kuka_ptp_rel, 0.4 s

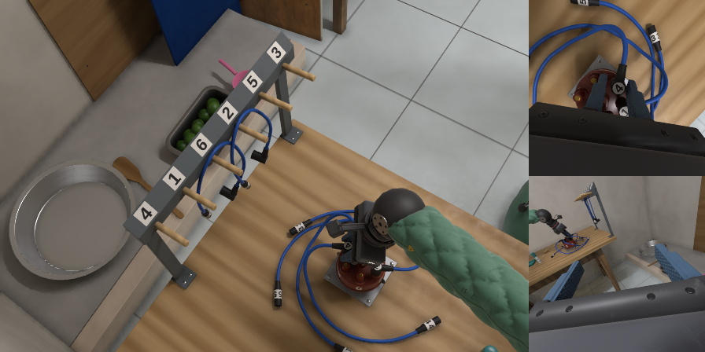R joints 6 32 -16 132 -98 45 -30, 593 -72 186, 39 92 -7, 92 -39 -10, 110. L joints 80 108 -99 121 64 -57 -127, 476 734 88, 32 20 -93, 52 -85 0, 30. Torso joints 672. Camera 282 1062 1198, 34 -29 -89, -78 -62 -10

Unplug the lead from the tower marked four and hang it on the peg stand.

R: PTP_REL {A1 -0.04, A2 -0.02, A3 -0.03, A4 -0.05, A5 0.02, A6 -0.02, A7 -0.11}
L: PTP_REL {A1 -0.09, A2 -0.18, A3 -0.09, A4 -0.20, A5 0.01, A6 0.15, A7 0.04}
L: GRIP(0.0)
SET_torso({t1 0.8})
